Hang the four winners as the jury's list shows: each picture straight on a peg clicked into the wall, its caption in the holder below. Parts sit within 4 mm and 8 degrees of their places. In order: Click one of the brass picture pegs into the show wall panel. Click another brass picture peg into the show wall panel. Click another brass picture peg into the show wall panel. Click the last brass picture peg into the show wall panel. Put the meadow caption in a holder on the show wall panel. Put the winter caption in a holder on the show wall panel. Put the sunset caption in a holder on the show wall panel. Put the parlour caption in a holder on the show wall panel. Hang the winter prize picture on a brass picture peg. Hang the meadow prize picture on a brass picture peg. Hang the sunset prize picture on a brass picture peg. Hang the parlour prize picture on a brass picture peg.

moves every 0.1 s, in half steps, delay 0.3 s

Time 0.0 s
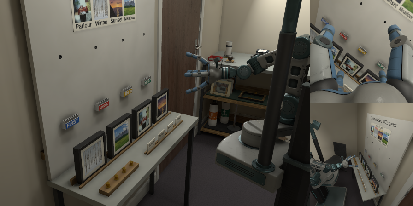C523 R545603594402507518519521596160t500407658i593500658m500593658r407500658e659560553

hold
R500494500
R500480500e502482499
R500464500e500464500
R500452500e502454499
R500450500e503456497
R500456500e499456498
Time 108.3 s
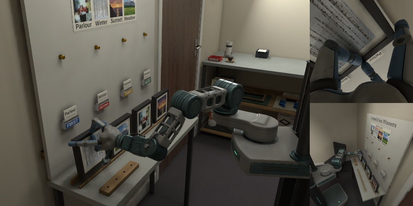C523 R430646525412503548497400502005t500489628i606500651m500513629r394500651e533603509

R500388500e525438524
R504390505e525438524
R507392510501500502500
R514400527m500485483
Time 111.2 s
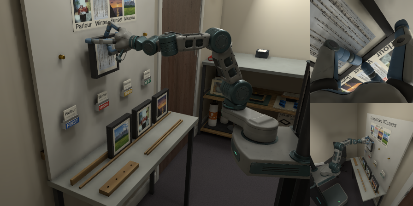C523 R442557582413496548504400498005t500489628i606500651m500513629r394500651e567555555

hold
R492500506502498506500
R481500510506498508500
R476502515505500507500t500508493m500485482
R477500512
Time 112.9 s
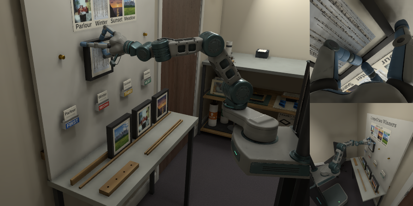C523 R436562586413491548508400496005t500489628i606500651m500513629r394500651e560559556

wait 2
R502500499t500504497i497500502m500491491r503500502
R504500498t500500499i499500500m500500501r499500500
Rt500498500i499500500m500502500r501500500
Rt500495500i499500500m500505500r501500500
R502500499t500489500i505500497m500510499r496500497
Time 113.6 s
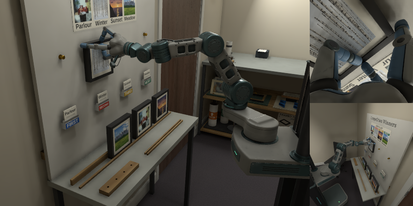C523 R436563586413491548508400496005t500489628i607500651m500513629r393500651e560559556

R504500498t500484500i510500494m500516499r489500493
R508498494i511500492m500512499r488500492
R518498490i511500491r489500492
R539502479i509500493m500503499r493500494
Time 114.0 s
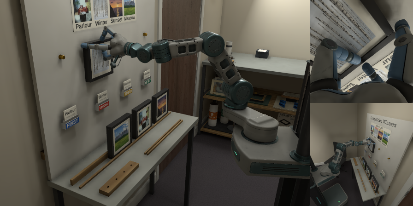C523 R436563585413491548508400496015t500483628i607500651m500517629r393500650e561559556

R560510468m500501499r495500496
R567538463496500495500i503500497r497500497
R558568467493500488500r498500498
R545592474490500482500
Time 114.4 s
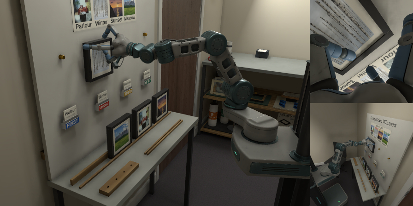C523 R440563583412491548508400496039t500471628i620500641m500529628r380500641e564557556

R537602480490502482500
R533608481490502482500
R532608482490502482500
R532608484491500484500
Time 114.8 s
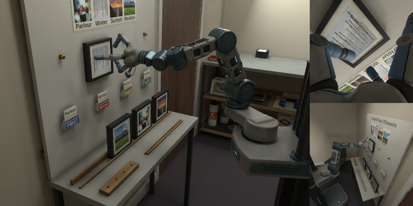C523 R453576576412499547501400500040t500471628i624500638m500529627r377500638e572555554

R528608484495500487500e488522481
R524608485e478534474
R522610486e465548465
R519612490502500504500e454562459
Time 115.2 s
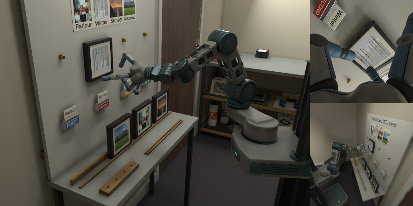C523 R460601572413513547488401507040t500471628i624500638m500529627r376500638e571558550

R518614490503500507500e450580454
R516614491506500508500e448600450
R514612492507502510500e453620451
R510612493507500512500
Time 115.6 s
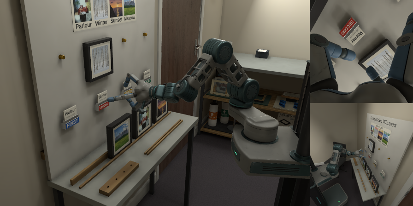C523 R465622570413514547488401507040t500471628i624500638m500530627r376500638e565566545

R506610498507500510500
R493590505e492606497
R484564509501500502500e500576511
R489532509e498534512
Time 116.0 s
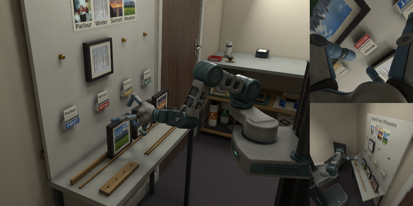C523 R467645568412506548495400503040t500471628i624500638m500530627r376500638e555590535

hold
hold
hold
hold
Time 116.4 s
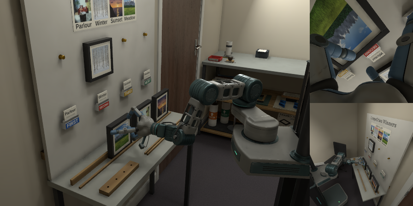C523 R465659570412502548498400501040t500471628i624500638m500530627r376500638e553606535

R500502500
R498500501t500505500m500495500
R484500509
R470500517t500505500m500495500
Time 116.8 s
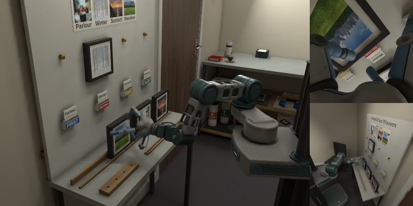C523 R465659569412503548498400501040t500471628i624500638m500530627r376500638e553606535

R465502519t500505500m500495500
R470502515t500505500m500495500
R479502511t500505500m500495500
R488500507t500505500m500495500
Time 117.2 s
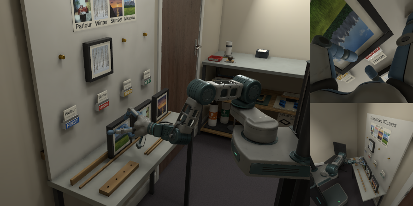C523 R461660572412503548498400501029t500476628i624500638m500525627r376500638e551606537

Rt500505500m500495500
Rt500505500m500495500
Rt500505500m500495500
Rt500505500m500495500
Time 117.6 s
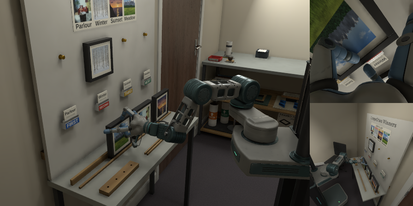C523 R457660574412503548498400501017t500483628i624500638m500519627r376500638e548607539

Rt500505500m500495500
Rt500505500m500501500
Rt500502497m500497496
Rt500502496i498500502m500494494r502500502
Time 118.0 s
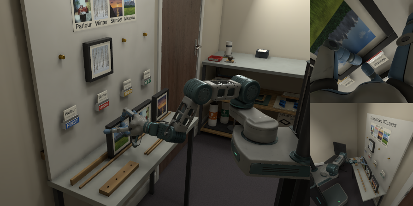C523 R457660574412503548498400501006t500489628i624500638m500513628r376500638e548607539

Rt500503496i496500503m500492494r503500503
Ri495500504r504500503
Rt500505496i495500504m500492494r505500504
Ri493500505r505500504
Rt500506495i494500505m500491493
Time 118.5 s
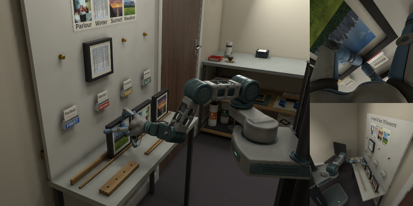C523 R457660574412503548498400501005t500489628i622500640m500513628r378500639e548607539

Ri494500505r504500503
Ri494500504m500490492r504500503
Rt500507494i497500502m500490491r505500503
hold
